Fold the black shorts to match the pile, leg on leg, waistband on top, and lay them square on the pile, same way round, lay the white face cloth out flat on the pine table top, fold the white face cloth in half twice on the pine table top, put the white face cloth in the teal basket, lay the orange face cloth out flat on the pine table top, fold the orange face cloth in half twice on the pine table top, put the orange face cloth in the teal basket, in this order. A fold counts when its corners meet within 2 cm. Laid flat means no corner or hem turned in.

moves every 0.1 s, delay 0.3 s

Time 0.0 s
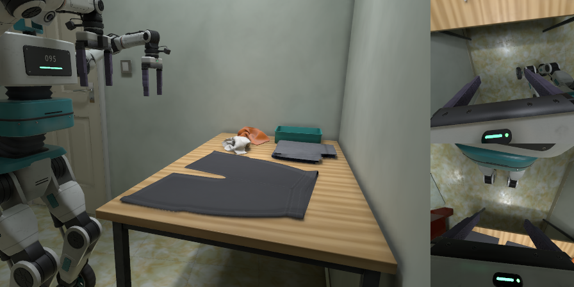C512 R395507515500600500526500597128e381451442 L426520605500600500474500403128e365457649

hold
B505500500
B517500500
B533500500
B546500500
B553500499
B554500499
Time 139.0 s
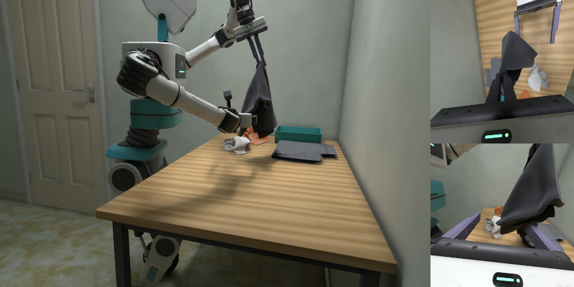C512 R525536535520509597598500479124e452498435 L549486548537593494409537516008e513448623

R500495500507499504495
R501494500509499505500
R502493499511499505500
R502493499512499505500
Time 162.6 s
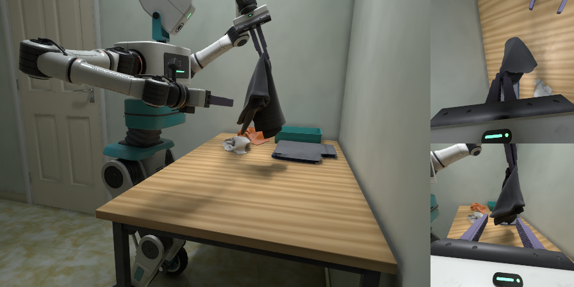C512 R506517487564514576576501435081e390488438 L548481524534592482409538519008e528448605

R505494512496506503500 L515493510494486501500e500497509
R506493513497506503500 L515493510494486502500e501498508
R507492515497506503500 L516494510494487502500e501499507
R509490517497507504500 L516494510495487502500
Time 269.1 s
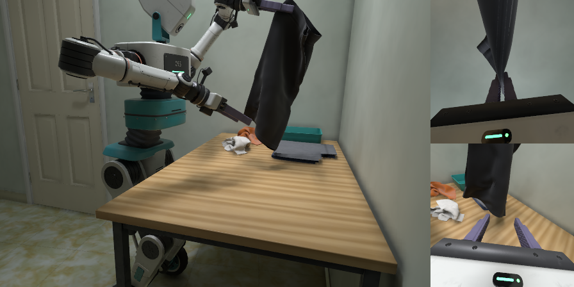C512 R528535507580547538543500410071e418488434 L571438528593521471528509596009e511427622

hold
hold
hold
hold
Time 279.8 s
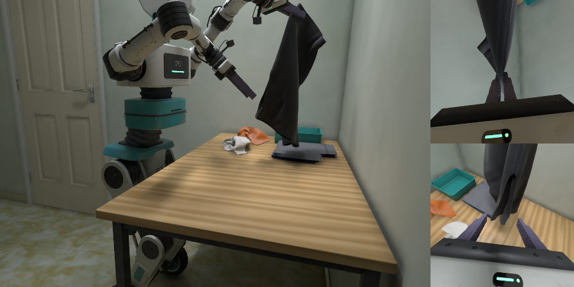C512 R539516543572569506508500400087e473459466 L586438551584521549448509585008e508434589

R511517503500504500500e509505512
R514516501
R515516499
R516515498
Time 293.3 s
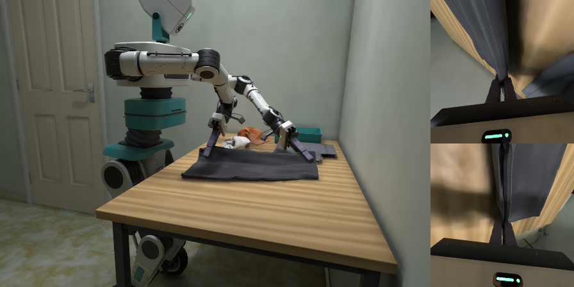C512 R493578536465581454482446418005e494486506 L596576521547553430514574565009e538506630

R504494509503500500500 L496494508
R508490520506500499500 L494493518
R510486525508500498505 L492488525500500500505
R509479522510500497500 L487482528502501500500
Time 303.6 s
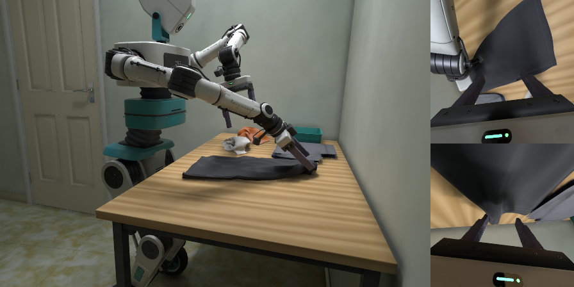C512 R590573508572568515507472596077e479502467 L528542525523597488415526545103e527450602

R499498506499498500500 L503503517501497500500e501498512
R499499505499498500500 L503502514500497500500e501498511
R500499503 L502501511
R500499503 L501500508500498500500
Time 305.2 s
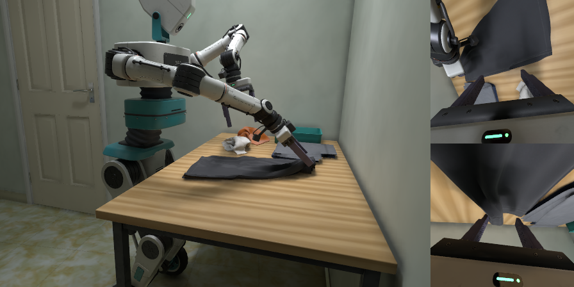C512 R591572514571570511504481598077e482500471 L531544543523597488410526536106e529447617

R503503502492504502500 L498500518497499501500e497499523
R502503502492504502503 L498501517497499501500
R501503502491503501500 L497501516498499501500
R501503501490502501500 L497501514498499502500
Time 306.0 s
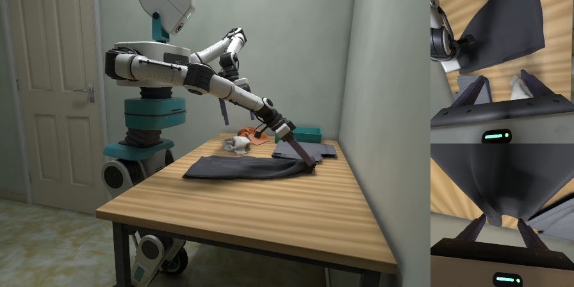C512 R593574515568573488513503599091e488499484 L529544557521596481408526531106e528448637

R500503501494500501500 L499500504499500500500
R500501500496500501507 L499500503
hold
R500501500499500500504
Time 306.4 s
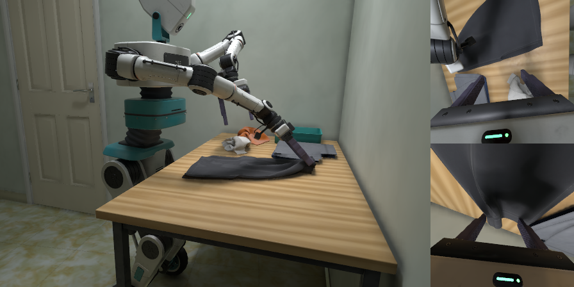C512 R593576515566572476514519597091e491500492 L528545561520596479408526530106e528450643

R500501501
R500500502501501500504
R501500502502501500500
R501501503502500500504
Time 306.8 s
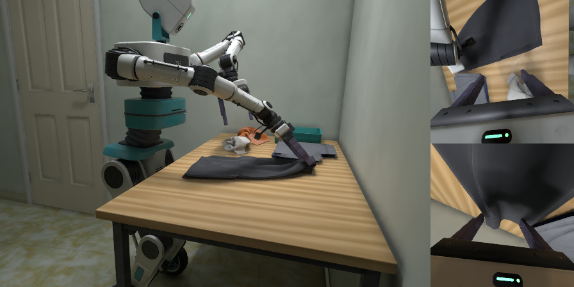C512 R593576515565571473514523596102e491500494 L528545562520596478408526529106e527450644

R501500503501500500500
R500500502501501500504
R500500502
R501500502501500499504
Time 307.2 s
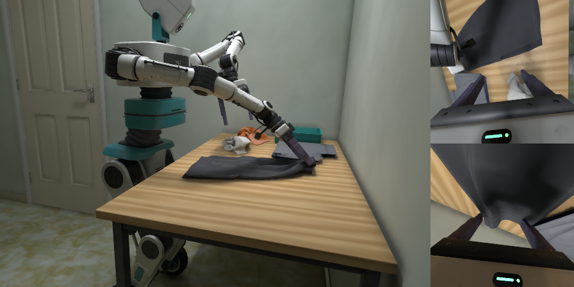C512 R593577516565572474515521597110e491500495 L528545562520596478408526529106e527450644

R501500503501500499500
R501501502501501500505
R501500503
R500500503501500500504
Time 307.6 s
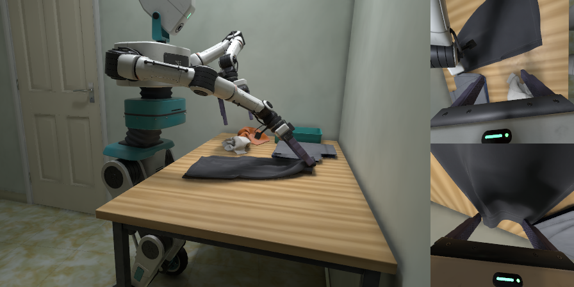C512 R593576517565572475515520597118e491501495 L528545562520596478408526529106e527450644

R500500503
R501500503501500500500
R501500504501501500500
hold
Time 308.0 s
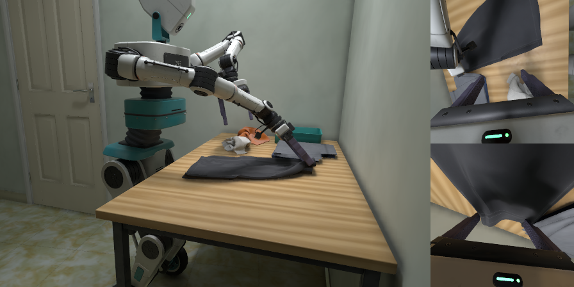C512 R593577518565572475516519597126e492501496 L528545562520596478408526529106e527450644

hold
hold
hold
hold
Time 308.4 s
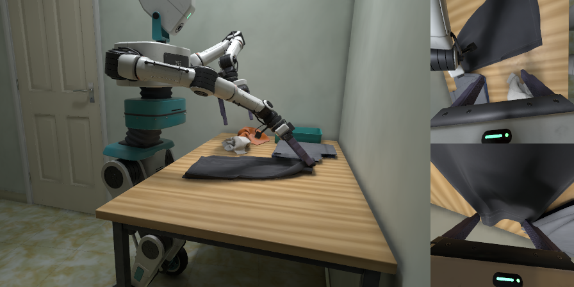C512 R594576519565572475517518597126e492501497 L528545562520596478408526529106e527450644

hold
R500500501500500500490
R501500502500500500490
R501500504500500500490
R501501505
R501501507499500500490
R500500506498500500490
R500501507498499500490
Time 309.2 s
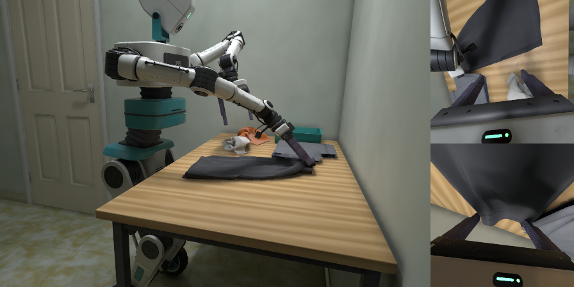C512 R594576520565572475517518597123e492501497 L528545562520596478408526529106e527450644

R501502504499499500490
R501502504502500499490
R500502501505500499496
R500503500507500499500
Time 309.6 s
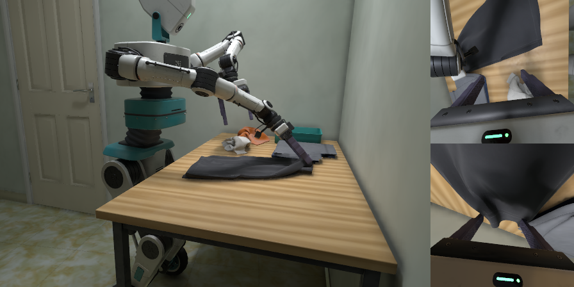C512 R594577522565572474517520597105e492502501 L528545562520596478408526529106e527450644

R500503499507500499500
R500503499507500499500
R500503500506500499500
R500503500504500499500
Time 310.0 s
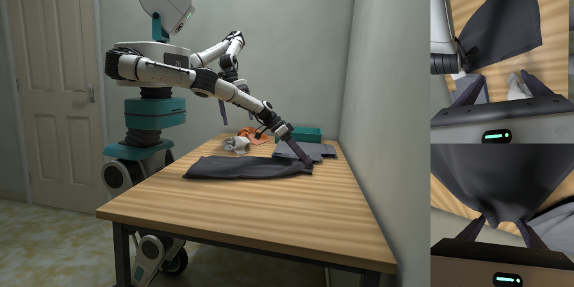C512 R594578523566572479517514598092e492502498 L528545562520596478408526529106e527450644

R500502500503500500500
hold
hold
hold
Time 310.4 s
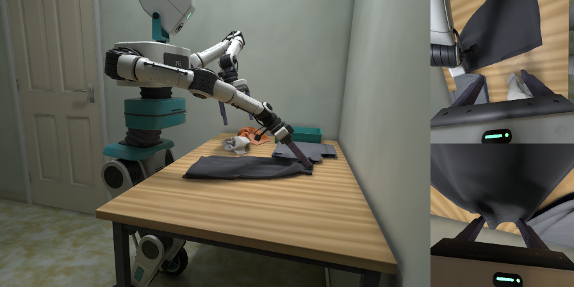C512 R594579523567573485517505598092e491503494 L528545562520596478408526529106e527450644

R500501500
R500502500502500499500
R500502500504500499500
R500502499504500499500
R500502499503500500500
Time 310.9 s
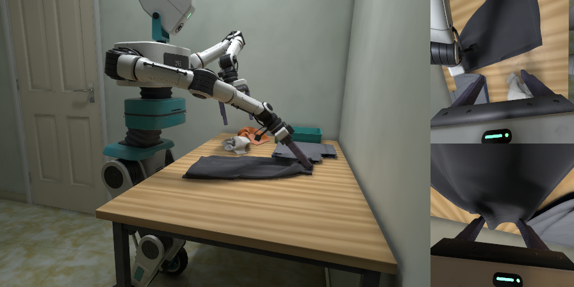C512 R594579523566573486517504598092e491503494 L528545562520596478408526529106e527450644

R500502500503500500500
R500502500503500500500
R500502500503499499500
R500503500503500500500
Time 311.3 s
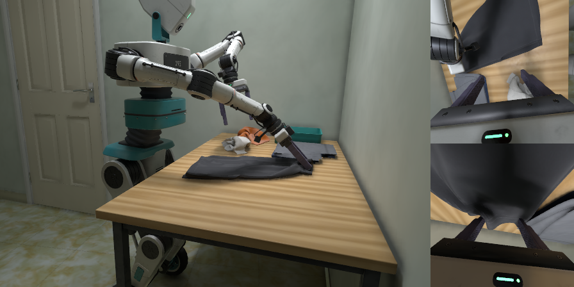C512 R594580523567573489517499599092e490504491 L528545562520596478408526529106e527450644

R500504500503500500500
R500504500503500500500
R500501500500500500500
R501502501500500501500
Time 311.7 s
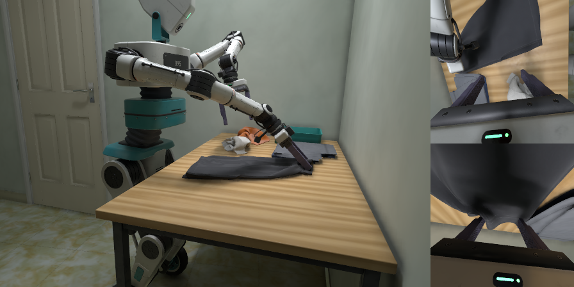C512 R594580523568573492517495598092e489504490 L528545562520596478408526529106e527450644

hold
hold
hold
hold
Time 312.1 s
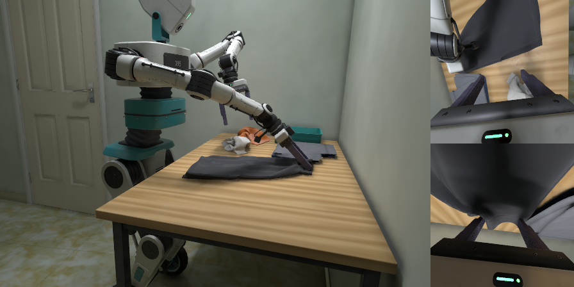C512 R594580523568573492517495598092e489504490 L528545562520596478408526529106e527450644

R500503502500499500500
R500504502498499500503
R500504501498500501500
R500503501500500501507
R500503500
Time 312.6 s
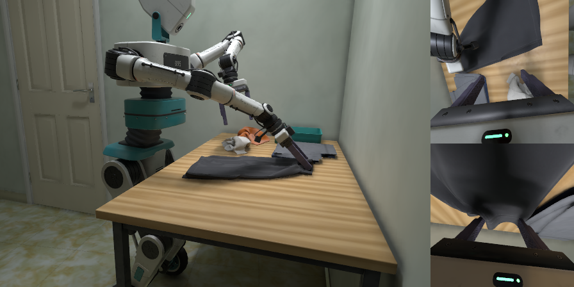C512 R594580523568573492517495598092e489504490 L528545562520596478408526529106e527450644

R500503499500499500504
R500503498
R500503498501500500505
R500503497
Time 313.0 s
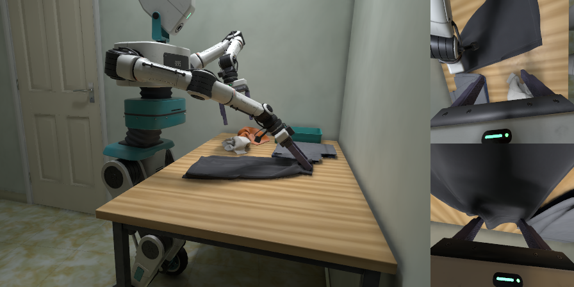C512 R594580523568573491516497599099e490504491 L528545562520596478408526529106e527450644

R500503497501499501505
R500503497
R500504497500500500504
R500504496
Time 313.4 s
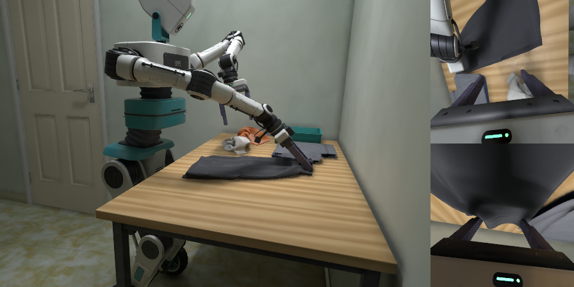C512 R594580522568573491516497599106e490504490 L528545562520596478408526529106e527450644

R500504496501500501505
R500504496
R500504496501500501505
R499504496
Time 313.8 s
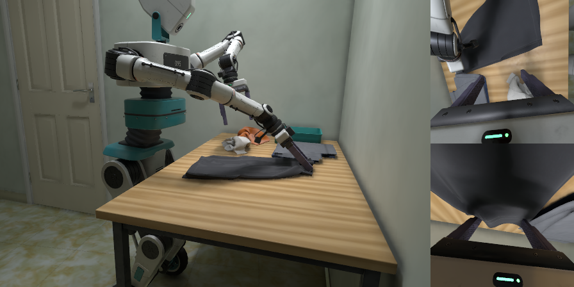C512 R594580522568573491515498599113e489504489 L528545562520596478408526529106e527450644

R499504496
R499504496500500500500
R499504496
R500504497501500501500
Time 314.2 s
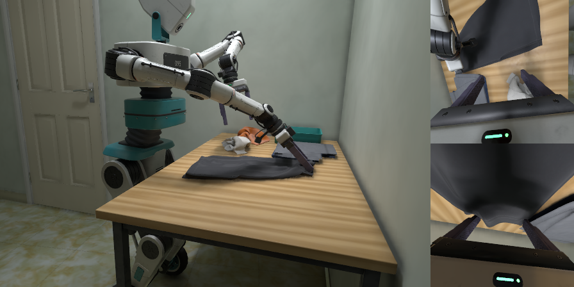C512 R594580521568573492514498599122e489504489 L528545562520596478408526529106e527450644

hold
hold
hold
R499501498
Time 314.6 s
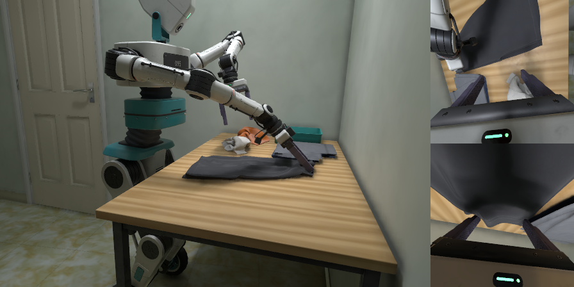C512 R594580520568573492514498599122e489503488 L528545562520596478408526529106e527450644

R499498498
R498493499501500500497
R497487499502500500493
R497483498503499500500
R495482496504499499494
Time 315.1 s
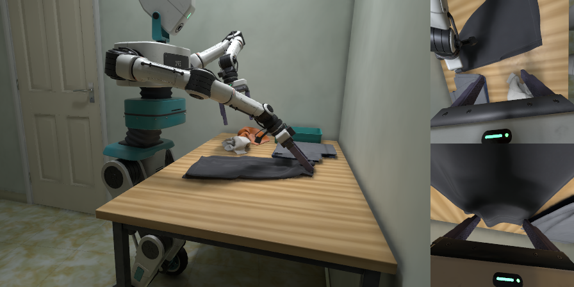C512 R594579520568573492514498599122e489503487 L528545562520596478408526529106e527450644

R494483493504499499500
R493485490504499500496
R493487488504499500500
R493488487504499499497
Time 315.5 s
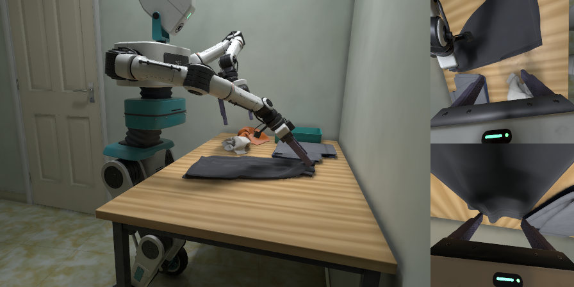C512 R592573519568573496513494599111e487499482 L528545562520596478408526529106e527450644

R493491487503499500500
R494494489503499500500
R496496492
R497497494501500500500
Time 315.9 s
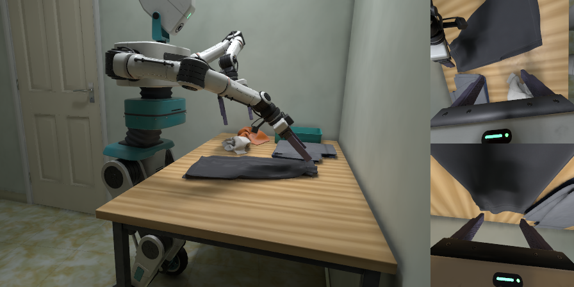C512 R589567514569572501511488599104e483495472 L528545562520596478408526529106e527450644

R498498497
hold
hold
hold
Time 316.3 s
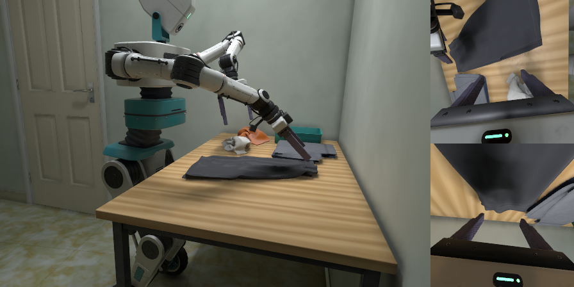C512 R587565510569572504510485598104e480494467 L528545562520596478408526529106e527450644

R498499498501501500500 L500500500499498501497
R495497496502503501500 L499501499499496502500
R491494493502505502500 L499502498498493503500
R488492491503507502500 L498502498497491503492
R484490489504509503500 L498502498496488504500
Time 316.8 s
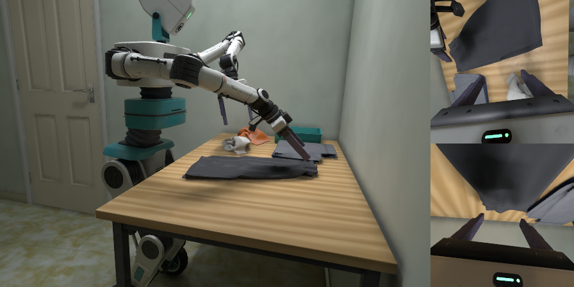C512 R586564509569572503512484598104e480494467 L528545562519596478407525527106e527450644

R482488489505510504500 L498503497496487505495
R481488488505510504500 L498503497496486506500
R481490487505510504500 L497503497496486506495
R481489487505510503500 L497503497496486506500
